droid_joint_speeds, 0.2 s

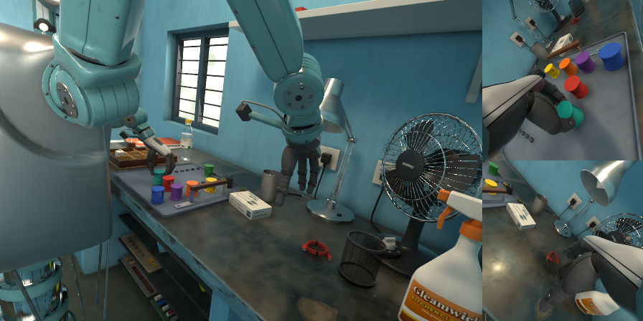R joints 24 147 -57 127 -1 15 118, 302 -500 206, 0 0 -100, 100 0 0, 96, tips 15 -12 123, 21 106 124, 4 106 125. L joints 54 42 -62 122 52 -68 17, 417 84 51, 0 0 -100, -60 80 0, 30, tips 15 -23 124, 21 -67 125, 4 -68 125. Torso joints 330. Base. Camera -135 -672 376, 79 56 -25, 60 -79 13

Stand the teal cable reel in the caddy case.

[0.00, 0.00, 0.00, 0.00, 0.00, 0.00, 0.00, 0.00, 0.000, 0.000, 0.000, 0.000, 0.000, 0.000, 0.000, 0.000, 0.000, 0.24, 0.05, 0.19, 0.17, 0.30, -0.25, 0.11, 0.85, 0.000, 0.000, 0.000, 0.000, 0.000, 0.000, -0.003, 0.012, 0.000, 0.000, 0.000, 0.000, 0.00]
